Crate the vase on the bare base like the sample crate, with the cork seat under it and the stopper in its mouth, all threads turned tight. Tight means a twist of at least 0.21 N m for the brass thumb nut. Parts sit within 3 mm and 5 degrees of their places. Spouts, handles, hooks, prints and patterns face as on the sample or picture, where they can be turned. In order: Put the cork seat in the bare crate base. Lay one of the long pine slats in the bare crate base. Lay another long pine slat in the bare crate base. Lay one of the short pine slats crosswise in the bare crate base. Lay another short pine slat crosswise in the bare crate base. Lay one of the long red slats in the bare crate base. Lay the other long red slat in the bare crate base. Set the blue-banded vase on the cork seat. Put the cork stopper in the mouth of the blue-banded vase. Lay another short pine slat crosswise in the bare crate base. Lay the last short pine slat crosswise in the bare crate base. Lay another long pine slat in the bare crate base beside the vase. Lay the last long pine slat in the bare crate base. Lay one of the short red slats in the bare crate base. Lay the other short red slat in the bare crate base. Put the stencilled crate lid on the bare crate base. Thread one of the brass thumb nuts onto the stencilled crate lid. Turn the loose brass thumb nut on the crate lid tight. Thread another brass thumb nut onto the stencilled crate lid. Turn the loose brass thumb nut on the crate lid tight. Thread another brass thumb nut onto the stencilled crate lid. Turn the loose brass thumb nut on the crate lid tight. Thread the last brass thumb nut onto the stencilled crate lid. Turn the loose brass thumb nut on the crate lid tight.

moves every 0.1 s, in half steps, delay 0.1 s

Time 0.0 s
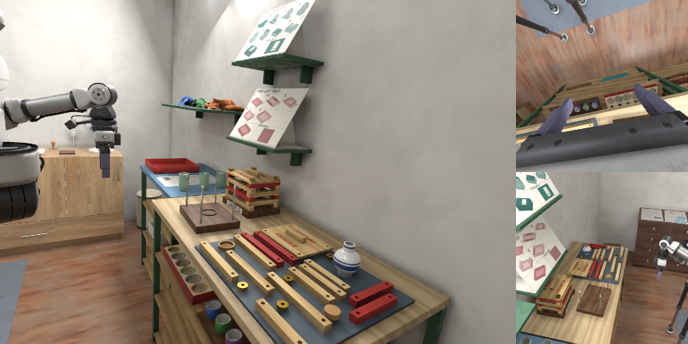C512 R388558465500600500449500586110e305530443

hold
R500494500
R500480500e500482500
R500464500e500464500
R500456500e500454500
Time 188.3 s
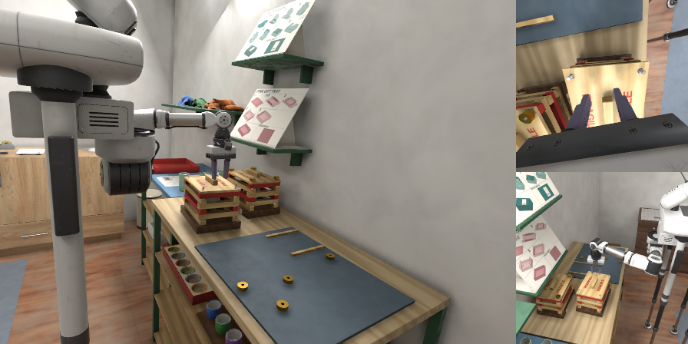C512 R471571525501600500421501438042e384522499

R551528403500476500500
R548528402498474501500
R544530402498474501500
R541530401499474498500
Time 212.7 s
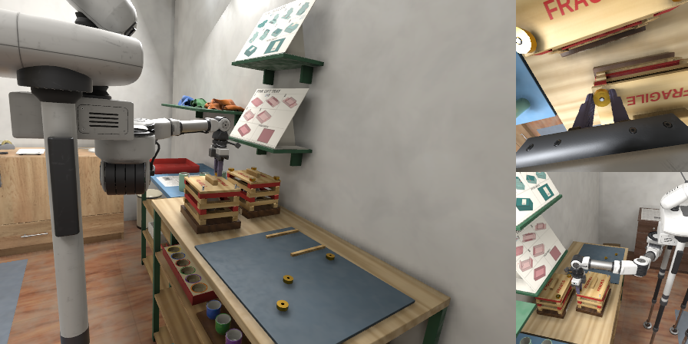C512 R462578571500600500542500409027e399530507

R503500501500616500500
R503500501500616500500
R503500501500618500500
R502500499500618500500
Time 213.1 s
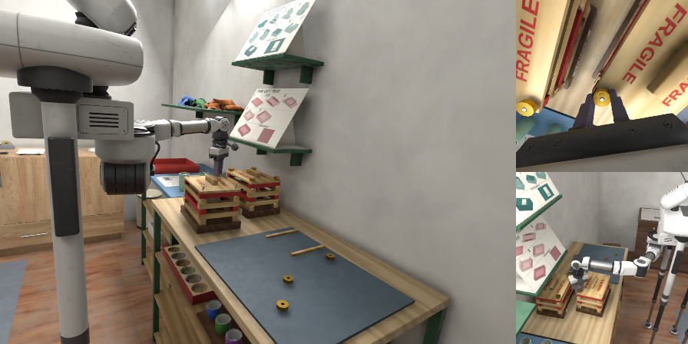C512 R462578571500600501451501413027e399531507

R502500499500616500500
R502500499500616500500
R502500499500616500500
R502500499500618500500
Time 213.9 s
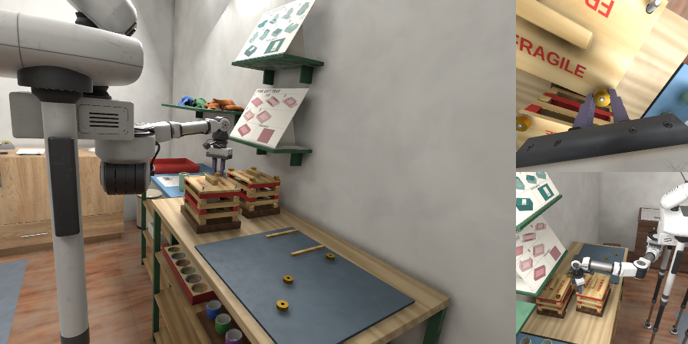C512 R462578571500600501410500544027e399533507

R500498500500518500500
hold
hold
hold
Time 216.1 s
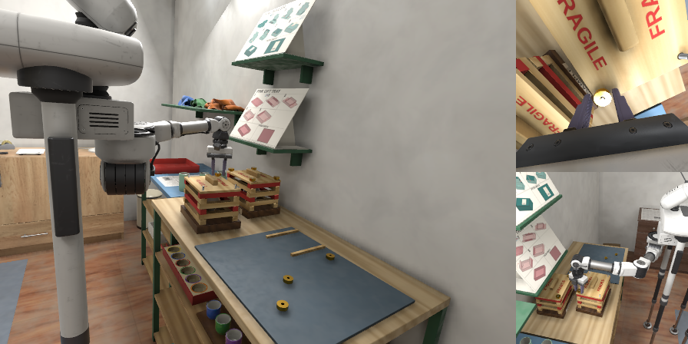C512 R463578571500600501405500468037e399533507

R500500500500382500500
R500500500499382498500
R500500500499382498500
R500500500500382500500
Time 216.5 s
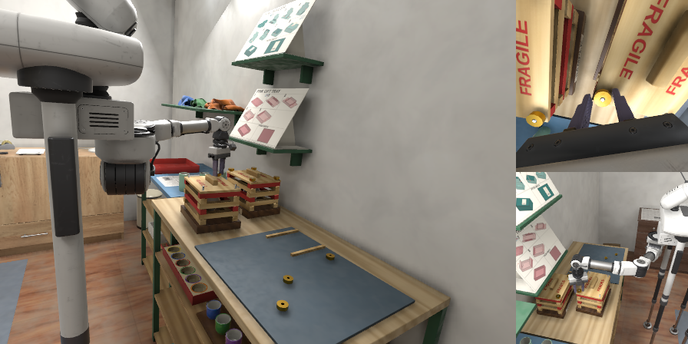C512 R463578571501600500462501408037e399531507

R500500500500384500500e500498500
R500500500500384500500
R499500498500382500500
R500500500500382500500
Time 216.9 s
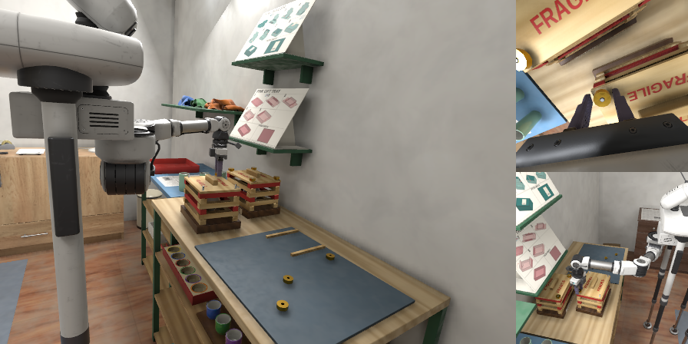C512 R463578571500600500543500410037e399530507

R500500500500382500500
R500500500500382500500
R500500500500382500500
R500500500500382500500
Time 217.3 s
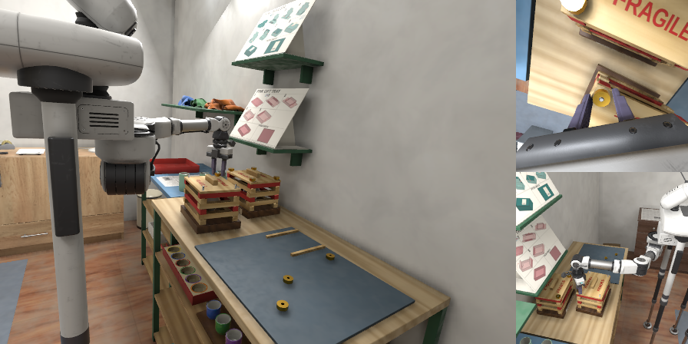C512 R463578571500600500596500472037e399528507

R500500500500382500500
R500500500500384500500
R500500500500394500500
R500500500500410500500e500498500
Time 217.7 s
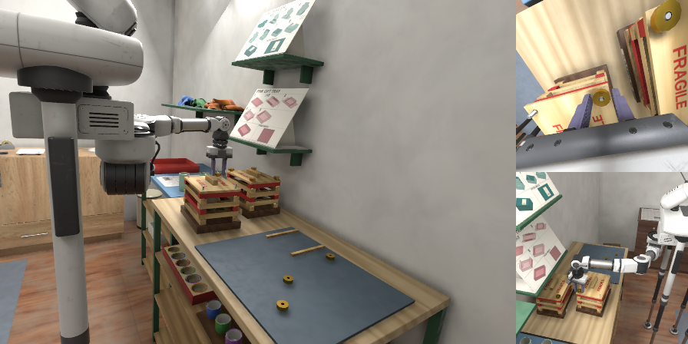C512 R463578571501600501585499552037e399526506

R500500500500438500481
R500500500500470500500
hold
R500500500
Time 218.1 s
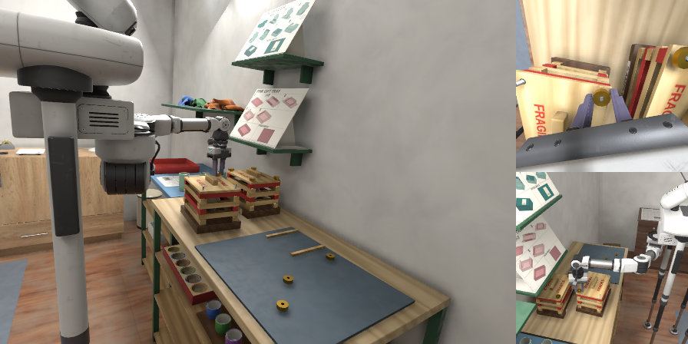C512 R463578571500600500560499580027e399526506

hold
hold
R500500500500516500500
R500500500500542500500
R500500500500572500500
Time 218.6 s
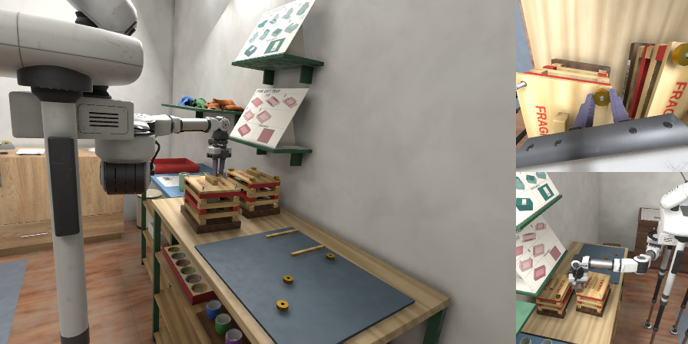C512 R463578571500600500566499575027e399526506

R500500500500598500500
R501500502500612500500
R501500502500616500500
R501500502500616500500
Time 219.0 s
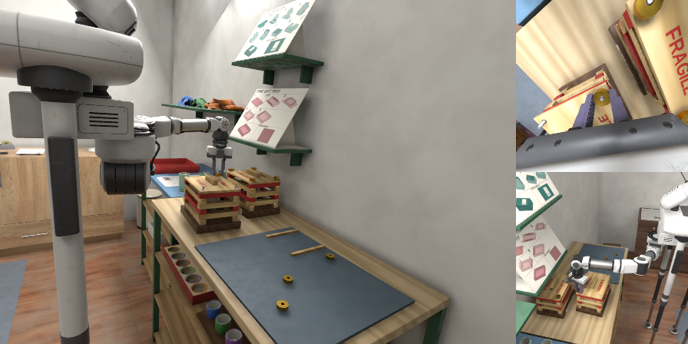C512 R462578571500600500599500514027e399527506

R501500502500618500500
R501500502500618500500
R503500501500618500500
R503498501500618500500
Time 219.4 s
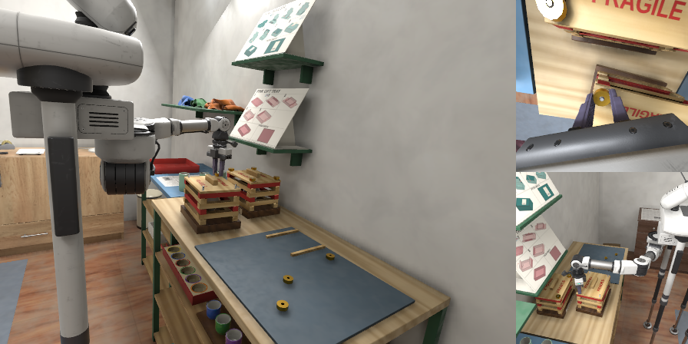C512 R462578571500600500570500428027e399530507

R503498501500618500500
R503498501500618500500
R503498501500618500500
R503498501500620500500
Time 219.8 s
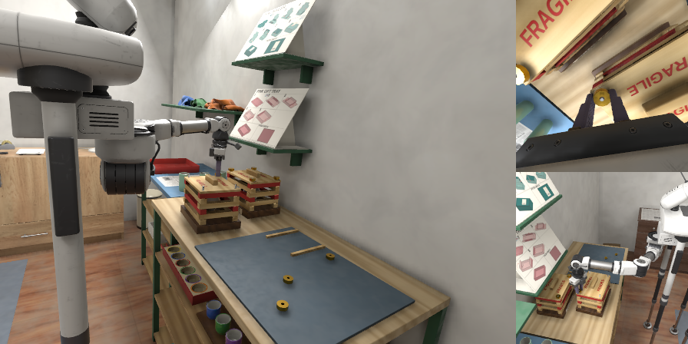C512 R462578571500600500495500400027e399531507

R502498499500622500500
R500498500500622500500
R498500501500620500500
R501500502500610500500
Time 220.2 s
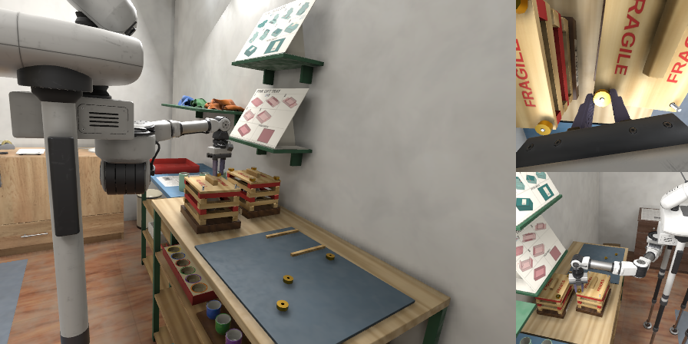C512 R463578571500600501429500430028e399532507

R501500502500592500500
R502500499500564500500
R502500499500532500500
hold
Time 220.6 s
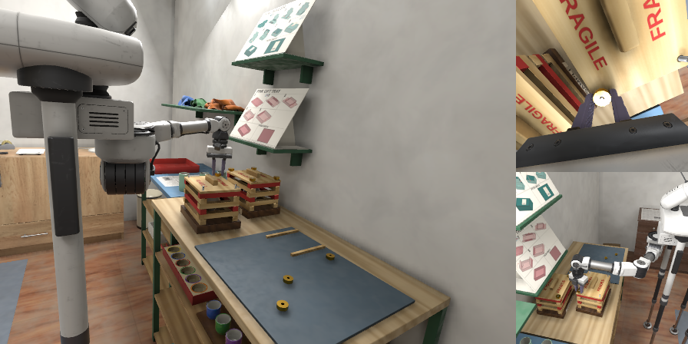C512 R462578571500600501403500477029e399532507

hold
R501500502500516500500
R501500502500532500500
R502500499500540500500
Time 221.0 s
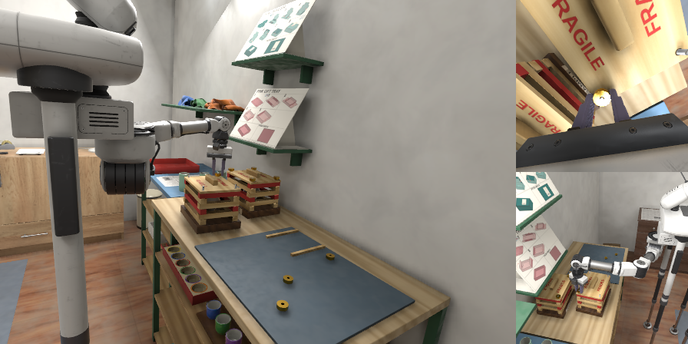C512 R462578571500600500401500486029e399532507

R502500499500536500500
R502500499500524500500
R501500502499510498514
hold
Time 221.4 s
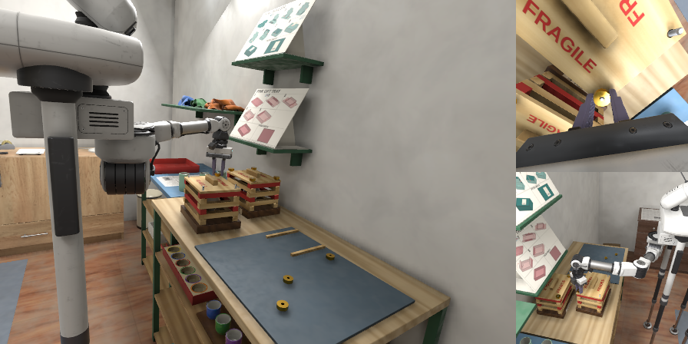C512 R462578571500600500400500506027e399533507

hold
hold
hold
hold
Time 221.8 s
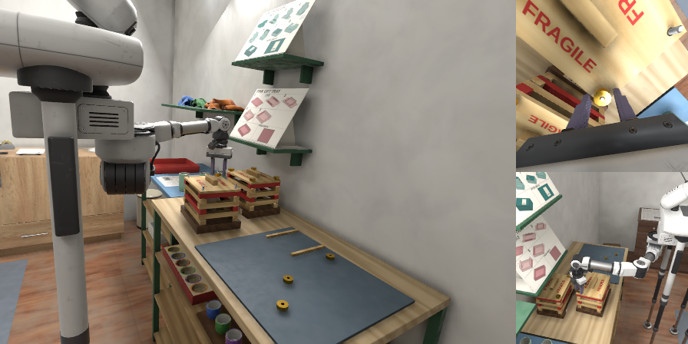C512 R463578571501600500400501507041e399533507

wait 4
R500502500
hold
hold
hold
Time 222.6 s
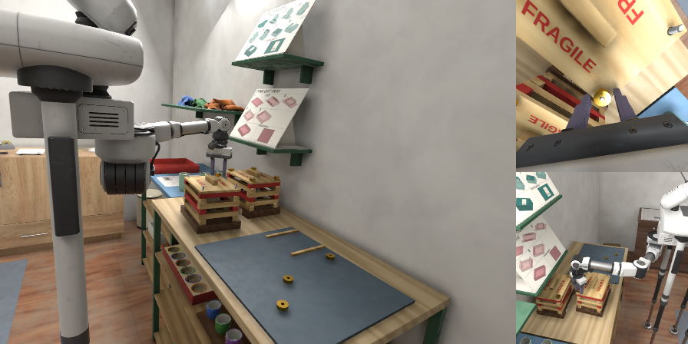C512 R463578571501600500400501508041e399533507

R500484500
R501466497
R507454486500496500500
R516458467501492502500
R531476441501484502500
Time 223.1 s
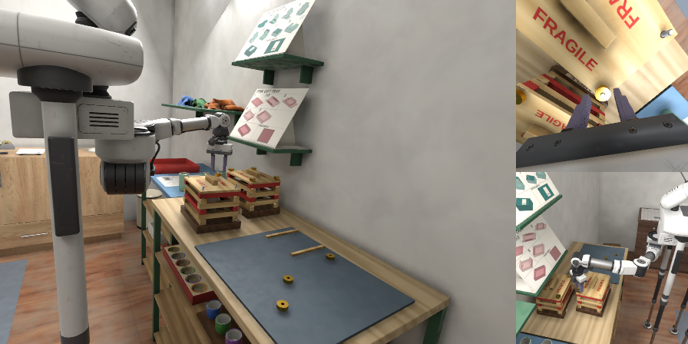C512 R463572570501600500400501507041e399530507

R543494415500476500500e480500494
R550504401499472498500
R553508398499472498500
R553506398500472500500
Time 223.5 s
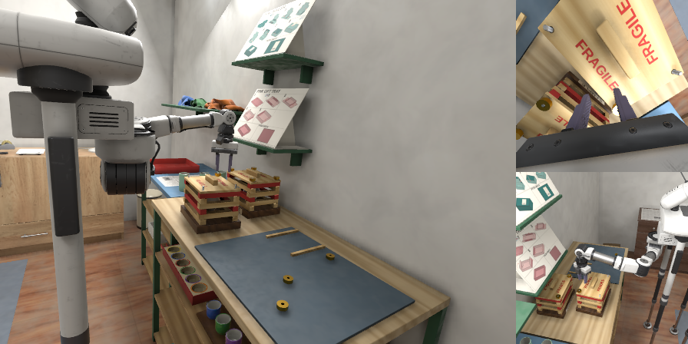C512 R471570555500600501400500492041e396529506

R553508398498472501500
R553510398497472499500
R553514398497472499500
R553520398500474500500
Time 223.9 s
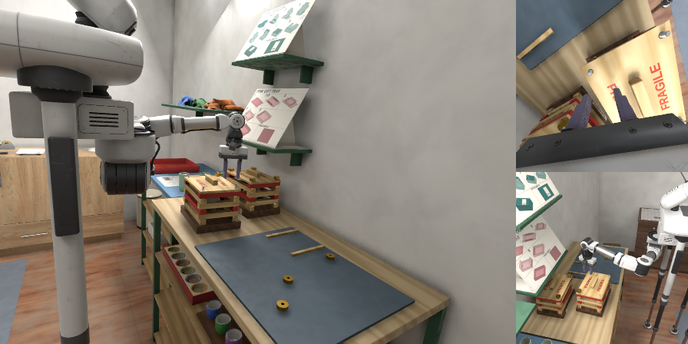C512 R482571533500600501404500472041e397528506

R552526400500474500500
R552528400499472498500
R552530400497472499500
R552530400498474501500
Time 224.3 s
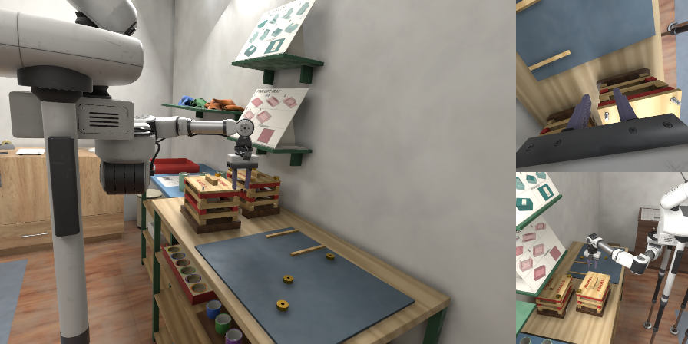C512 R493576512500600501411501454041e402526507

R551530403500474500500
R551530403499472498500
R550532401499472498500
R550530401500474500500
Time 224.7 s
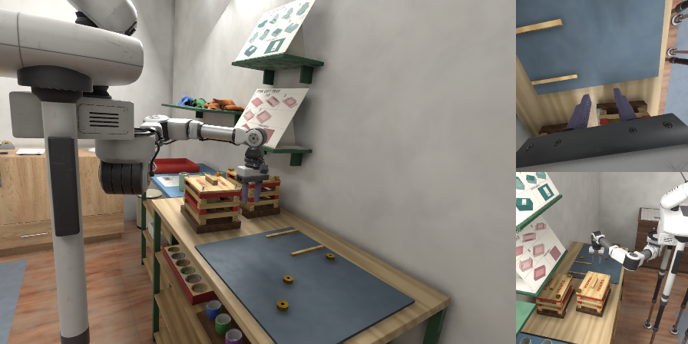C512 R504583492500600501422501437041e415525509

R553530402500474500500
R553530402499472498500
R551532403497472499500
R550530401497474499500
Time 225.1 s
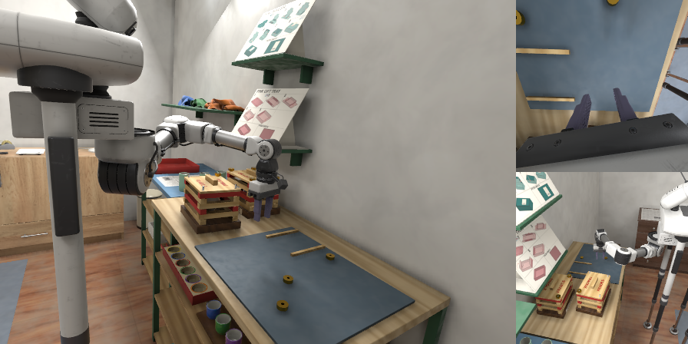C512 R515589471500600501435501424041e432525509

R550530401500474500500
R550530401500472500500
R551532403500472500500
R549538408499474498500
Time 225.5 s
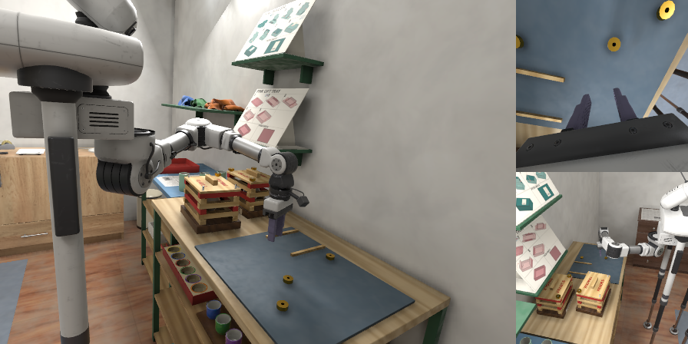C512 R525596451500600501451500413041e453525504

R542544418499478498500
R530544445499486498500
R514538472500492500500
R505522491
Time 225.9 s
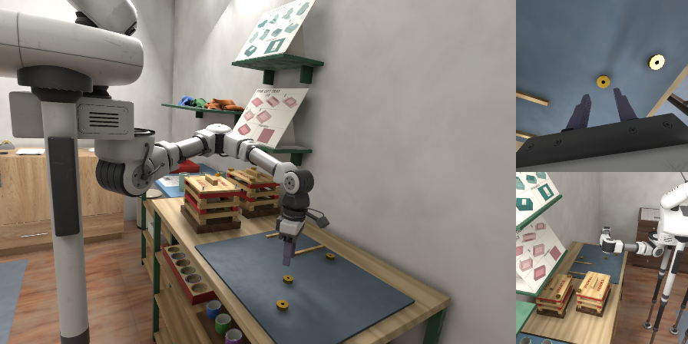C512 R534604434500600500465500406041e470529497

R501508497
hold
hold
R500512500
R501526502
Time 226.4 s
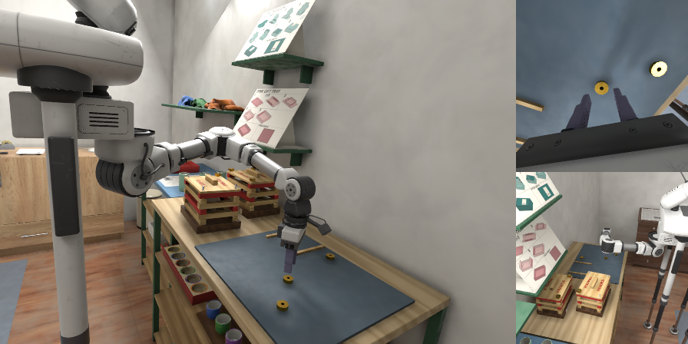C512 R535607433500600500467500406041e472530496

R501540502e503528503
R501544502
R500540500
R500528500500500500477
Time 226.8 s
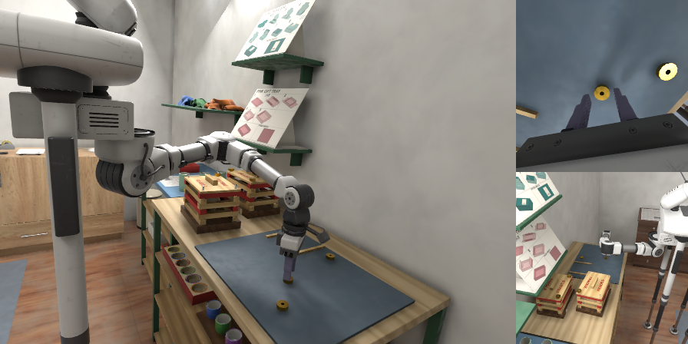C512 R535614433500600500467500406041e473535496

R500516500
hold
R500502500
hold
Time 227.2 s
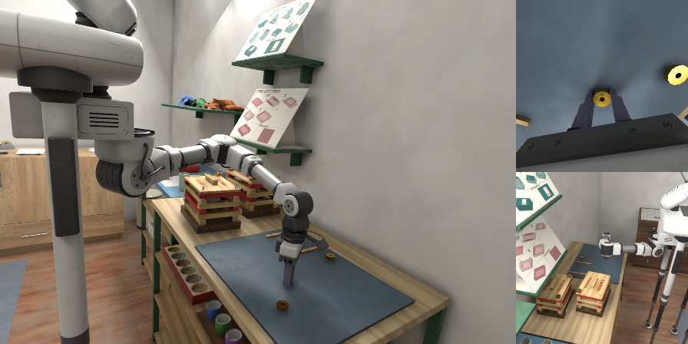C512 R535619433500600500467500406029e474537496

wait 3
R498486501
R495470504499496498500
R484456518499480498500
R469452533500462500500
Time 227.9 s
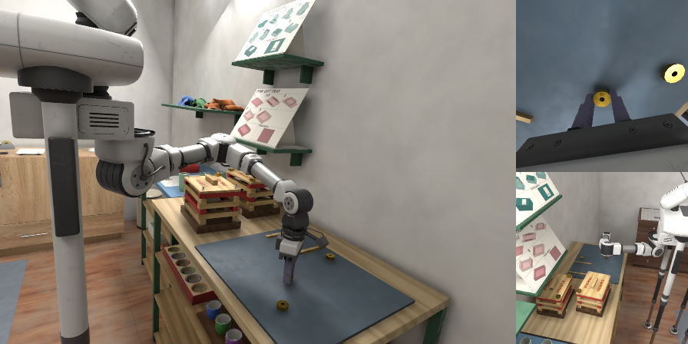C512 R534615434501600500469500405029e471534498

R451454548500442500500
R440458557500430500500
R434462564498424501500
R435462566498424501500
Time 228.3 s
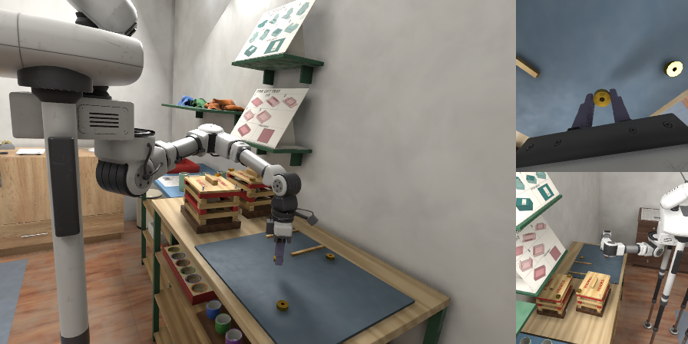C512 R525606443501600500505500400029e459528503

R436462563501424502500
R436462563501424502500
R436464563501424502500
R434464564500424500500e394476503
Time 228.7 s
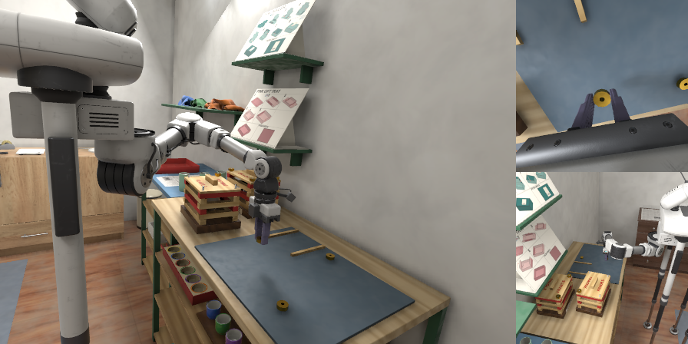C512 R510598458501600500562499422029e433518507

R436462563500424500500e393504506
R437462565500422500500e395508500
R435464566498422501500
R435462566499424503500e403478478
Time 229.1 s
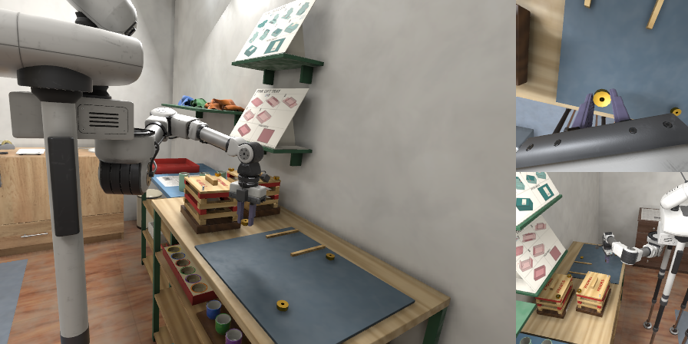C512 R498591470502600500592499460029e416519507

R436462563501424502500e406504480
R436462563500424500500e411510476
R436464563500424500500
R435462566501424502500
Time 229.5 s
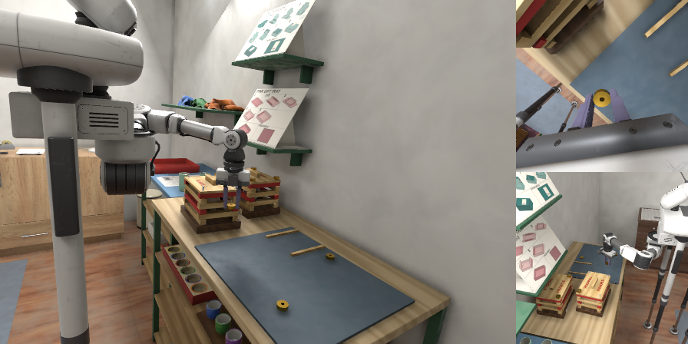C512 R485583483501600500599499514029e396518503

R436462563501424502500e429494464
R437464565500424500500e432514469
R437464565498424501500e439504466
R436466563498424501500
